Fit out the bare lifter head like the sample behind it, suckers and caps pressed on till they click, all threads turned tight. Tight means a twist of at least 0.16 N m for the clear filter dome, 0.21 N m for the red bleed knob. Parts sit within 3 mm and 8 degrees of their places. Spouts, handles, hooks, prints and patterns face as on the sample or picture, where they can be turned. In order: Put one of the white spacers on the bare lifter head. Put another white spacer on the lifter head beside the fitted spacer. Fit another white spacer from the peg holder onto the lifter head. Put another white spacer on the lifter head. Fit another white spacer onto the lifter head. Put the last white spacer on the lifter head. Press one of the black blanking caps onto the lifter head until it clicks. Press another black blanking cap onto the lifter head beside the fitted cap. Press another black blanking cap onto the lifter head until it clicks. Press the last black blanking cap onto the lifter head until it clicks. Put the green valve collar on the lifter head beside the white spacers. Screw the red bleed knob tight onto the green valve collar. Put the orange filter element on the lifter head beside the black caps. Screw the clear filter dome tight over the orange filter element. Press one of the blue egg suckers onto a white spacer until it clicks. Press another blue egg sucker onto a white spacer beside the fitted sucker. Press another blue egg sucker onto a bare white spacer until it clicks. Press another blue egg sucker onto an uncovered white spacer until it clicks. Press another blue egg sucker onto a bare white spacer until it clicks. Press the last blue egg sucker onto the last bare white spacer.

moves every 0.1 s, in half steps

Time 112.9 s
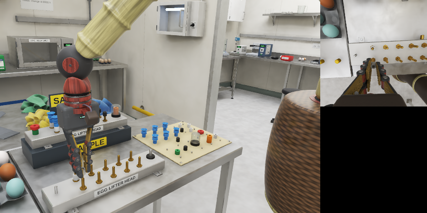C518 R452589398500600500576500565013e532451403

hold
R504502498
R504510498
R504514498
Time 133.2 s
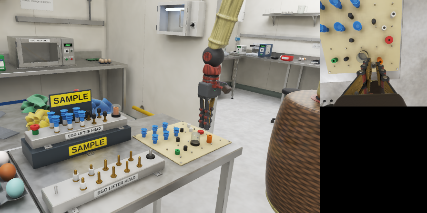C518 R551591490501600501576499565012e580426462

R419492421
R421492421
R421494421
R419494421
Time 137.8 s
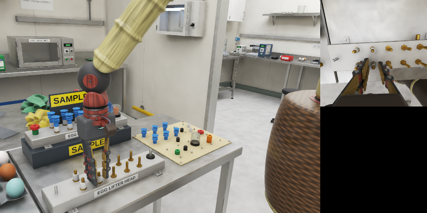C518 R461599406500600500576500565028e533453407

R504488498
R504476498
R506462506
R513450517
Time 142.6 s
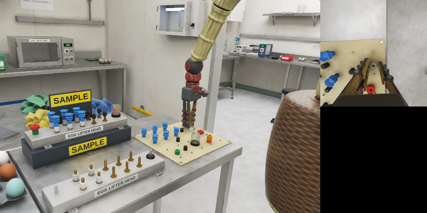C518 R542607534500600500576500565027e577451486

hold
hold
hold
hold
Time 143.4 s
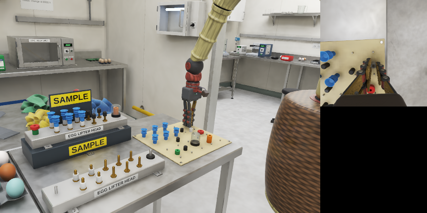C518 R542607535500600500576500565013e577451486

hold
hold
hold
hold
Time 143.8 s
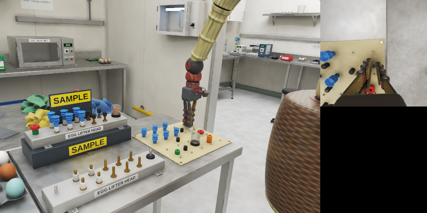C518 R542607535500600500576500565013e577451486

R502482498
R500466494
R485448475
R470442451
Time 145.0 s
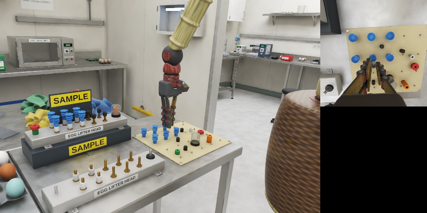C518 R513592493500600500576499565013e562436460

R435488408
R437490406
R437488408
R437488408
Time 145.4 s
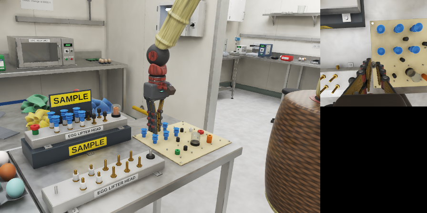C518 R501591476500600500576500565013e555436448

R435488408
R435488408500500500500
R435488408
R437490408
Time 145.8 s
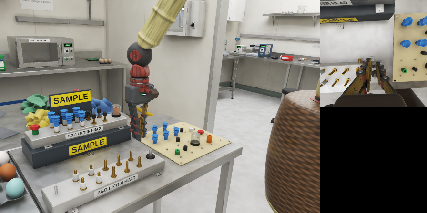C518 R485589454501600501576499565013e548437436

R437488408
R437486408
R439490410
R441490416
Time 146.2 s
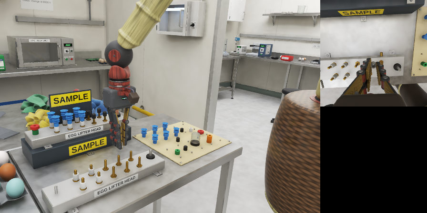C518 R471587434501600501576499565013e542440424

R451494428
R462498443
R477504463
R491506482
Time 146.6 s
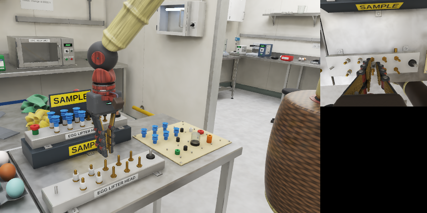C518 R463588423501600500576499565013e538444417

R498504494
R502498498
hold
hold
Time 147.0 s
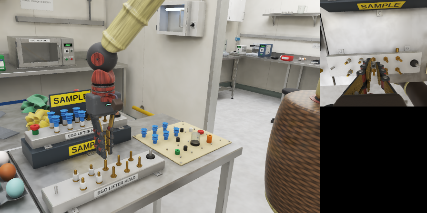C518 R463588423500600500576500565013e537445417

R504504498
R504512498
R504518500
R502516500
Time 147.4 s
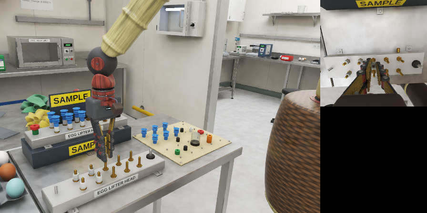C518 R463591423501600500576500565013e536447417

R502518500
R504520500
R504524500
R504522500
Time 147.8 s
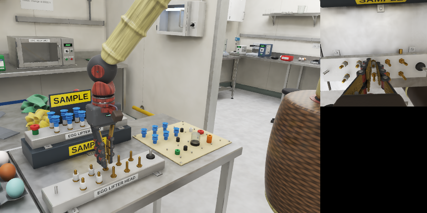C518 R463597423500600500576500565013e535450417

R504514500
R504506500
hold
hold
R502498498500500500514
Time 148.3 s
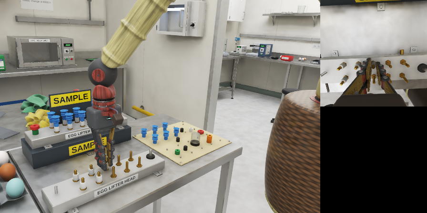C518 R463599423500600500576500565013e534452417

Re488506502
hold
hold
R502494500
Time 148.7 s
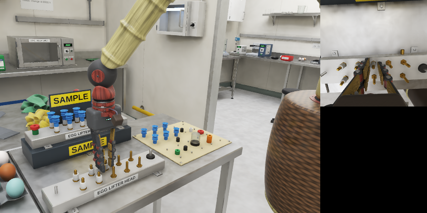C518 R463599423500600500576500565027e533452417

hold
R504488500
R504476500
R506460504
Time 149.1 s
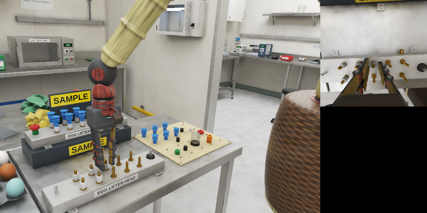C518 R463597423500600500576500565027e534450417

R513448515
R533452535
R554468560500502500500
R569486579500504500500
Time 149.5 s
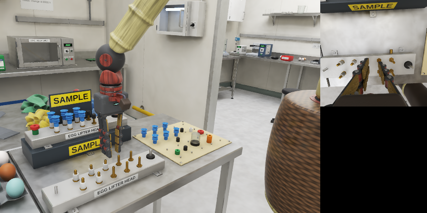C518 R469589430500600500576500565027e539442421

R571496587500506500500
R571500587500508500500
R573500585500508500500
R575500583502508498500
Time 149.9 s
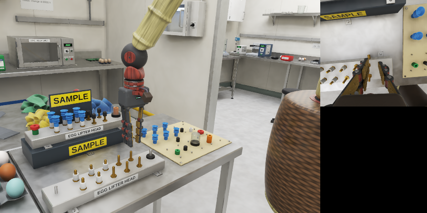C518 R484589449499600499579501561027e546437432

R573500585502508498500
R573500585502510498500
R573502585500510500500
R573500585500508500500
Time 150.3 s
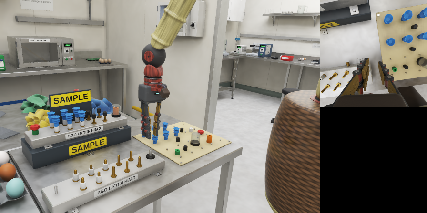C518 R499590467500600499583501555027e553434443

R573502585502508500500
R571500585502508498500
R571500585502508498500
R571500585502508500500
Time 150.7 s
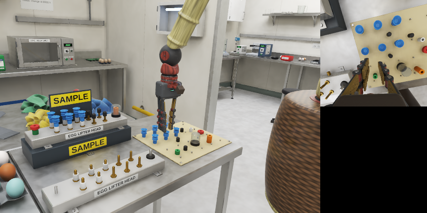C518 R512591483500600499586500551027e561433455

R573502585502508500500
R573500585500508500500
R573500585500508498500
R571502583502508498500
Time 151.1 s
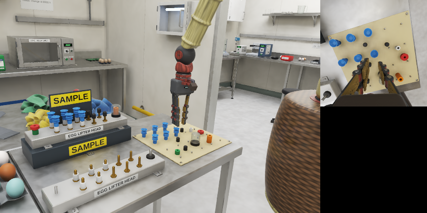C518 R527592501499600499589501546027e570434466

R567506579502506500500
R557510570502504500500
R548514558
R533518537
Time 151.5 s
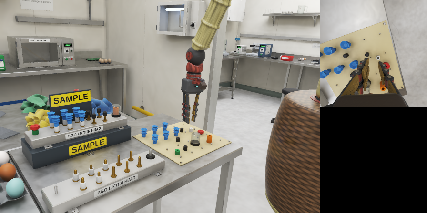C518 R540594517499600500591501542027e577437476

R517518519
R506512504
R504504498
hold
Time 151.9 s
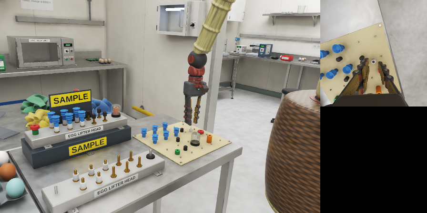C518 R543598521500600500591500542027e577439478

hold
R502514500
R502530500
R504538498
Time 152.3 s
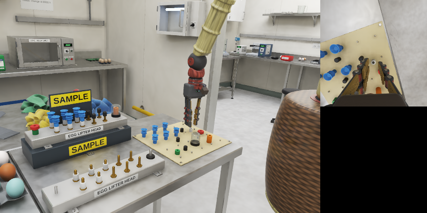C518 R543601521500600500591500542027e576442479

R502534500
R502522498
R504510498
hold
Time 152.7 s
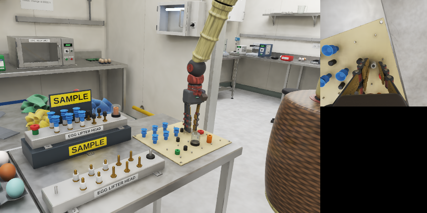C518 R543607521500600500591500542027e575446481

hold
R502496500500502500473
hold
hold
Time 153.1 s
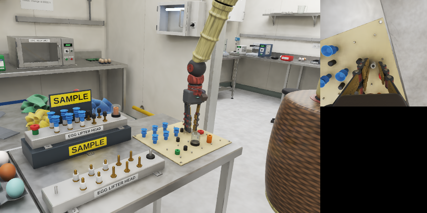C518 R543607521500600500591500542027e575446481

hold
hold
hold
hold
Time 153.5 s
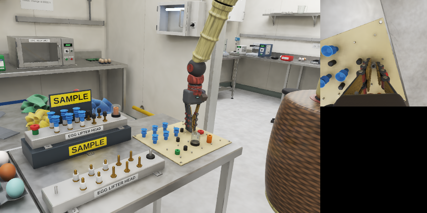C518 R543607521500600500591500542013e575446481

hold
hold
hold
hold
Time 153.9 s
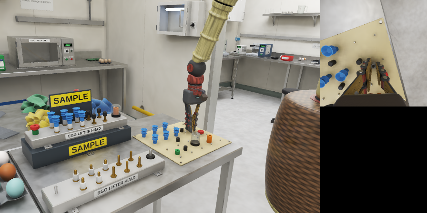C518 R543607521500600500591500542012e575446481

hold
R502484498
R500468496
R489450480
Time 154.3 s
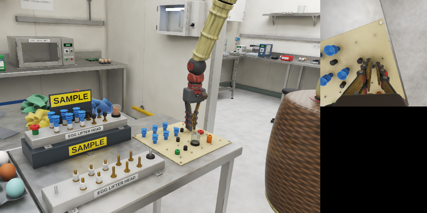C518 R543604521500600500591500542012e575444480

R476444455500498500500
R457450432500496500500
R447466416498494500500
R441480412498494500500
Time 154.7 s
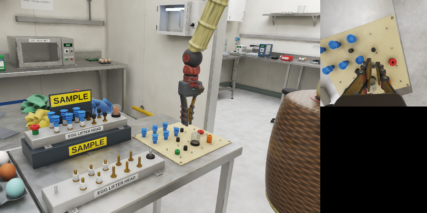C518 R534595508500600501590500544012e572435469

R441488412498492500500
R441488410498492500500
R443488410500492502500
R443488410500492502500
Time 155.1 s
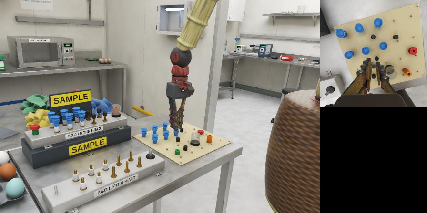C518 R521593489500600501587499549012e564433457

R443490410498492502500
R441490410498492500500
R441488410498492500500
R441488410498492502500
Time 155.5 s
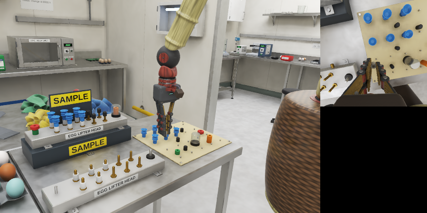C518 R510591472501600501585499553012e557432445

R441488410498492502500
R441488410498492502500
R441488410498492502500
R441490410498492500500
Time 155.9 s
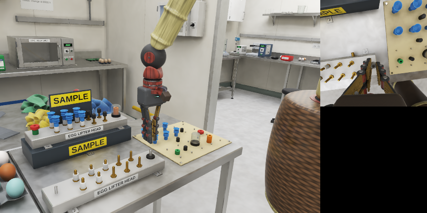C518 R495589450500600501581500559012e551433433

R441490410500492500500
R441488410500492502500
R443488410498492502500
R445488414498494502500
